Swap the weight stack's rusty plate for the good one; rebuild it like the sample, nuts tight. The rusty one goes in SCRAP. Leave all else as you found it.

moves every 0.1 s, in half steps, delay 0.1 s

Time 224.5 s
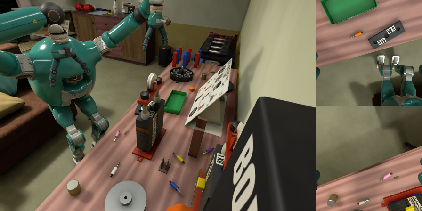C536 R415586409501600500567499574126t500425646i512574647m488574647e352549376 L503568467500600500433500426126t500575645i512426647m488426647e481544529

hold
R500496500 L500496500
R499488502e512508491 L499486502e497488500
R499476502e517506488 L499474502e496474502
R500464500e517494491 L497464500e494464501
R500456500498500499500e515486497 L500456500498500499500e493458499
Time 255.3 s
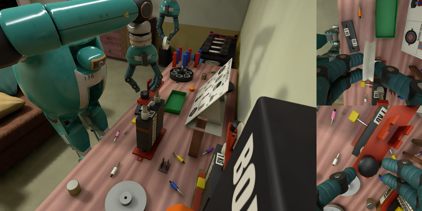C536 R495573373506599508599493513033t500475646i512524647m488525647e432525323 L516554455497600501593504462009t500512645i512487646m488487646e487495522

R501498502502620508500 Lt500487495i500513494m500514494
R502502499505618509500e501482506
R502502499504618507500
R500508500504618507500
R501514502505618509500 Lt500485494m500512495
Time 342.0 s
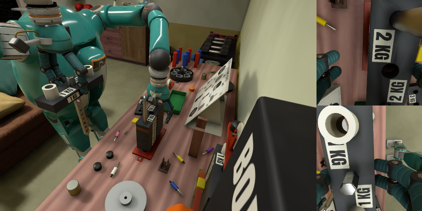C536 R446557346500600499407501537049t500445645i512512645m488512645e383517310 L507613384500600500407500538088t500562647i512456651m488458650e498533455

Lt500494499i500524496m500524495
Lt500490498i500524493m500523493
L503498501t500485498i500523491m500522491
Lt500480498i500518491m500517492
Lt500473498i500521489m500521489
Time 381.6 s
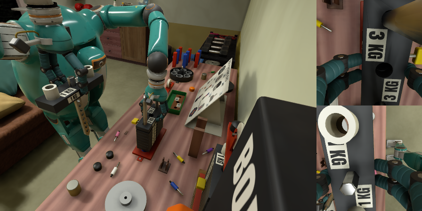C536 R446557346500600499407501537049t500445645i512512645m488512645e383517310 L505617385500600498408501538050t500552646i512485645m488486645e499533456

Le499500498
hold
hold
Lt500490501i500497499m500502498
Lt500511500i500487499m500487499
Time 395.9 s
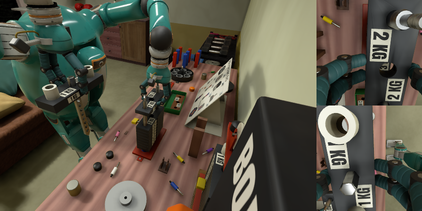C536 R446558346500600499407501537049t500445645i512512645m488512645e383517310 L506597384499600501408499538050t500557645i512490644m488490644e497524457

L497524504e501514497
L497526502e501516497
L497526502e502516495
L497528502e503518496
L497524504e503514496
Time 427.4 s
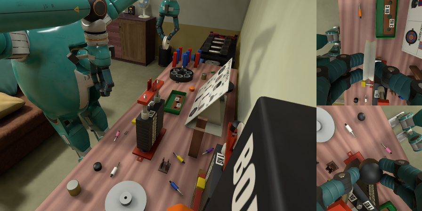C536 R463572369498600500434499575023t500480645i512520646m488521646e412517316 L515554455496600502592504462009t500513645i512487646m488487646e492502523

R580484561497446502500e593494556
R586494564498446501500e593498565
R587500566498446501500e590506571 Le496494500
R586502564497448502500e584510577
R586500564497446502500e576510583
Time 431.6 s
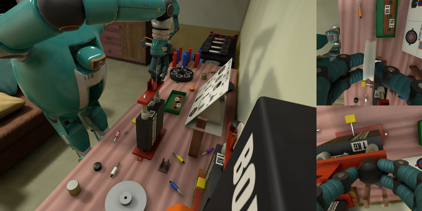C536 R506577401498600494559506581023t500479646i512518645m488519646e452514354 L515554455496600502592504462009t500513645i512487646m488487646e491501523

R503500501494616490500
R503500501496614489500e495476516
R503500501496614489500
R503500501496616489500e497476523
R504500500497616490500
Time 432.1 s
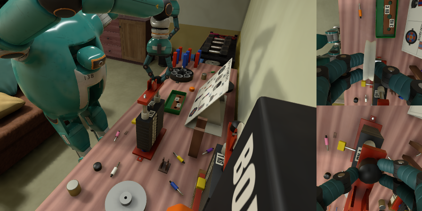C536 R506577401500600491599499487023t500479646i512518645m488520646e451508357 L515554455496600502592504462009t500513645i512487646m488487646e491501523

R504500500497616490500e498476524
R503500498496616489500
R503500498494616490500
R503500498494616490500e495478528
R503500498496616489500
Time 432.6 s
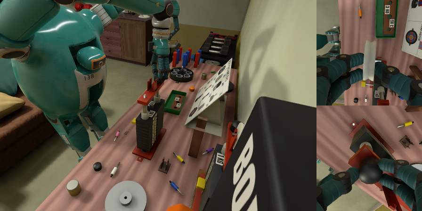C536 R506577401498599490534491406023t500480645i512519646m488520647e450503363 L515554455496600502592504462009t500513645i512487646m488487646e491501523

R503500496496606489500
R503500496497566495500e497486520
R501500497497526499500
R501500497m500487496
hold
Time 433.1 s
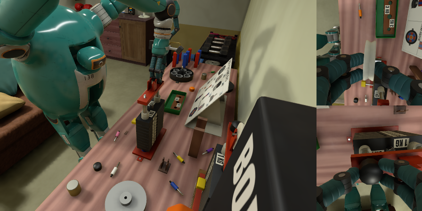C536 R507578401496599490462489408023t500480645i512520646m488521647e449499368 L516554455496600502592504462009t500513645i512487646m488487646e491501523

Rt500512496i500492498m500490497
R501498497t500504499i500497499m500497499
R501496497500490500500t500499500i500501500m500501500
R499488498500452504500t500498500i500502500m500502500
R497480499502410508500t500497500i500503500m500503500
R498478501503392510500
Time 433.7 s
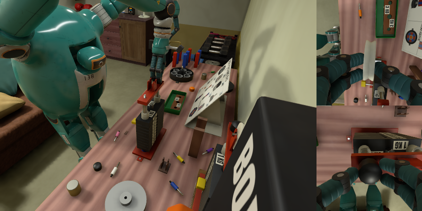C536 R507577401497599489476488404027t500477646i512521646m488522647e449499367 L516554455496600502592504462009t500513645i512487646m488487646e491501523

R498482501503388510500e500512479
R498488501504388511500t500499500i500501500e501512481
R500496500504388511500t500499500i500501500e503516480
R499504498502388512500t500499500
R499498498503388510500
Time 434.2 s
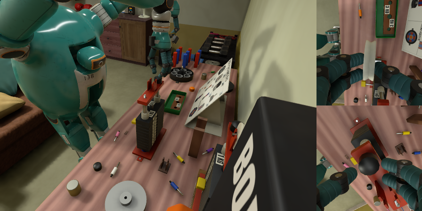C536 R506573401499599490572494430032t500475646i512524646m488525647e450503361 L515554455496600502592504462009t500513645i512487646m488487646e491501523

R499500498503388510500e503522480
R500500500503386510500
R500500500503388510500
R502504499504388511500e507522487
R502500499504388511500
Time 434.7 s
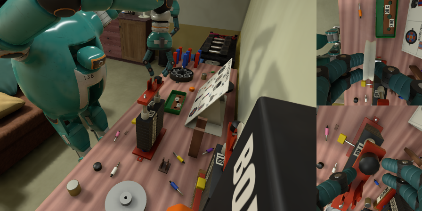C536 R506572401500600492596502528032t500475646i512524646m488525647e451509356 L515554455496600502592504462009t500513645i512487646m488487646e491501523

R500498500503388510500
R500500500503386510500e506520494
R500500500501388511500
R500500500503388510500
R502502499504386511500e509518500
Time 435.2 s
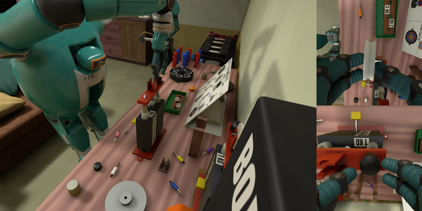C536 R506572401498600494523506597032t500475646i512524646m488525647e453515354 L515554455496600502592504462009t500513645i512487646m488487646e491501523

R503502501503388510500
R501500502503388510500
R501498502503386510500e506514506
R501502502503388510500
R499508503503388510500
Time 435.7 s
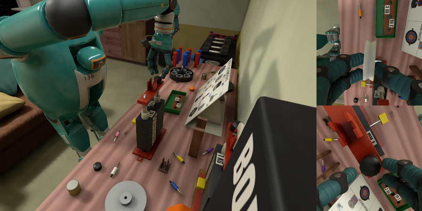C536 R507572401495600494426501568032t500475646i512524646m488525647e455520354 L515554455496600502592504462009t500513645i512487646m488487646e491501523

R500522500501388511500e510520501
R500522500503386510500e507516501
R499520503503396510500e504518500
R499510503503434505500
R500506500501476502500
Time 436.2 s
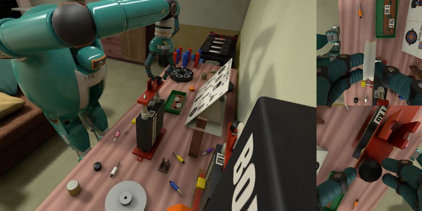C536 R507576401495599491404492472032t500475646i512524646m488525647e456525354 L516554455496600502592504462009t500513645i512487646m488487646e491501523

hold
hold
Rt500505500i500496500m500495500
Ri500495500m500494500
R500500500498500501500t500505500m500494500
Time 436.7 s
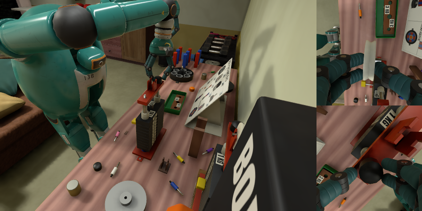C536 R507577401495599491408492462028t500477646i512523647m488523647e457526354 L516554455496600502592504462009t500513645i512487646m488487646e491501523

R500500500498508501500t500501500i500499500m500498500
R500500500498548497500t500507498i500495499m500495498
R499500498497592490500t500513495i500491497m500490496e495490496
R499500498496612489500t500517493i500487496m500487495
R499500498496616489500e495486496
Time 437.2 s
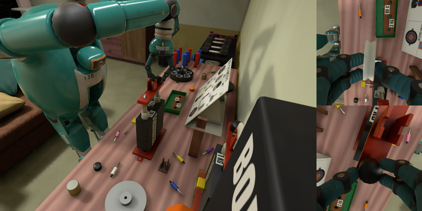C536 R507577401494599491400495507024t500479646i512521646m488519647e456525354 L516554455496600502592504462009t500513645i512487646m488487646e491501523

R499500498496616489500t500517493m500488496
R499500498498616488500e493484495
R498500501498616488500
R498500501496618489500 Lt500486494i500513495
R498500501497618490500e493480499
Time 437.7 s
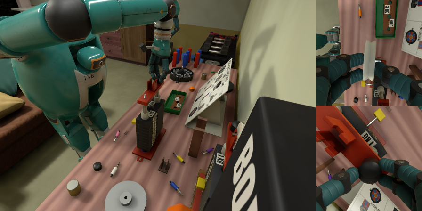C536 R506577401496600494460504591023t500479646i512519646m488518646e455521353 L515554455496600502592504462009t500513645i512487646m488487646e491501523

R498498501496616489500
R498498501496616489500
R498500501496618489500e494478506
R498500501494616490500
R499498503494616490500
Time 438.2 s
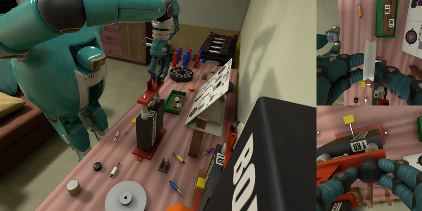C536 R506577400499600494563505577023t500478646i512519646m488518646e453516353 L515554455496600502592504462009t500513645i512487646m488487646e491501523

R499498503496616489500e496476514
R499498503496618489500
R499498503496616489500e496474518
R502500503497618490500
R502500503497616490500e498476522
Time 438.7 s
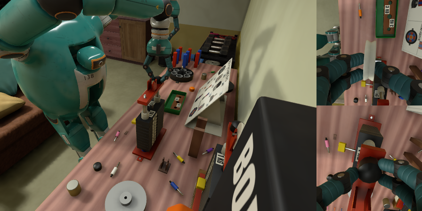C536 R506578401500600491598498480023t500479645i512519646m488519646e451510356 L515554455496600502592504462009t500513645i512487646m488487646e491501523

R502498503496616489500
R503498501494618490500
R504498500496618489500e496478525
R504498500496616489500
R504498500496616489500
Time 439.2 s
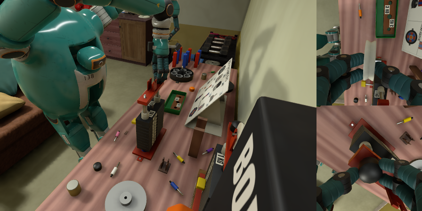C536 R506578401498599489527490404023t500480645i512520646m488520647e451504362 L515554455496600502592504462009t500513645i512487646m488487646e491501523

R503500498494618490500e497480527
R503498498494610490500
R503498496496568493500
R501498497498524497500
hold
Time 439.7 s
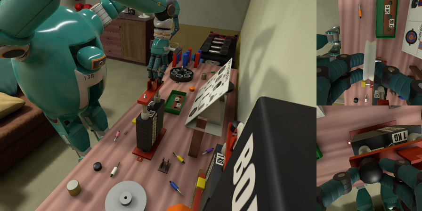C536 R506578402496599489445489417023t500480645i512520647m488520647e450500367 L516554455496600502592504462009t500513645i512487646m488487646e491501523

hold
R501496497t500513496i500491497m500490497
R501494497501492502500t500504499i500497499m500497499
R501486497501452506500t500499500i500501500m500501500e499502494
R501478497503408510500t500498500i500502500m500502500e499506487
R500474500503386510500t500498500i500503500m500503500e498508480
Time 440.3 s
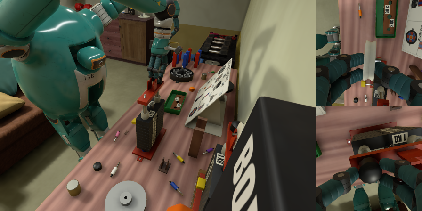C536 R506577401496599489458488410026t500478646i512521647m488521647e450500366 L516554455496600502592504462009t500513645i512487646m488487646e491501523

R498482501504382511500m500504500e502514478
R498492501502382512500t500498500i500502500e503518477
R499496498502384512500t500498500e503520477
R497500499504384511500
R498498501504382511500m500500499
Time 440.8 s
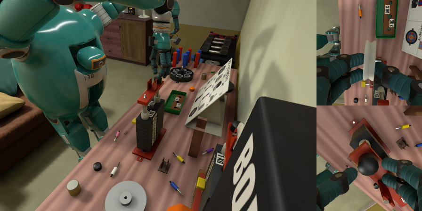C536 R506573401498599489560492421032t500476645i512524647m488524647e450504361 L516554455496600502592504462009t500513645i512487646m488487646e491501523

R499502498504382511500e504520482
R502500499504384511500
R500500500504384511500
R500500500504382511500e504522486
R499500498504382511500
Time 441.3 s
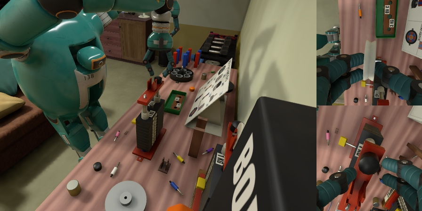C536 R506572401499600492599502517032t500475645i512524647m488524646e451510356 L516554455496600502592504462009t500513645i512487646m488487646e491501523

R500500500503384510500
R502502499503384510500e506520494
R502500499504384511500
R502500499504382511500
R501502502504384511500e510518501
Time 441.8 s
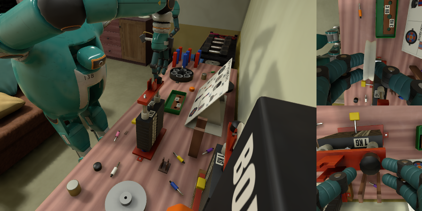C536 R506572401498600494529506595032t500475645i512524647m488524646e453516353 L516554455496600502592504462009t500513645i512487646m488487646e491501523

R501500502503384510500
R501500502503382510500
R500500500504382511500e506512506
R500502500502384512500
R501508502503384510500
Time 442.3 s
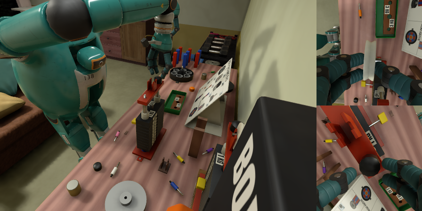C536 R506573401495600494428501570032t500475645i512524647m488524646e455521354 L516554455496600502592504462009t500513645i512487646m488487646e491501523

R501520502504382511500
R500522500504382511500e507518501
R499518503503392510500e504512500
R498512501501432506500e502508499
R498504501501474502500
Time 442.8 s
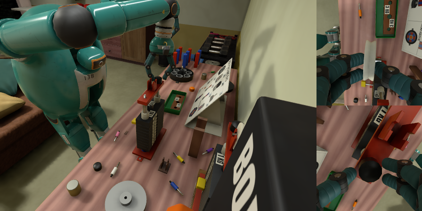C536 R507577401494599491405492471032t500475645i512524647m488524646e457526355 L516554455496600502592504462009t500513645i512487646m488487646e491501523

hold
hold
R502502499500502500500t500504500i500495500m500496500
R502504499t500505500i500494500
Rt500505500i500494500m500496500
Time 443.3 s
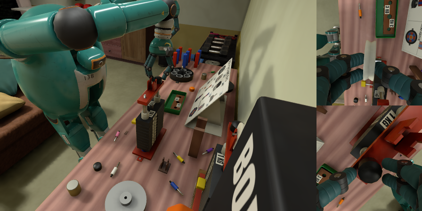C536 R507577401495599490409491460031t500475645i512523647m488524646e457526354 L516554455496600502592504462009t500513645i512487646m488487646e491501523

R501500502499508498500t500501500i500499499m500496500
R500500500500548496500t500504499i500496499m500498500
R502500499498592492500t500510496i500491497m500493498
R502500499497612490500t500516494i500487496m500489496e496488497
R500500500496616489500t500516494i500487496m500488496
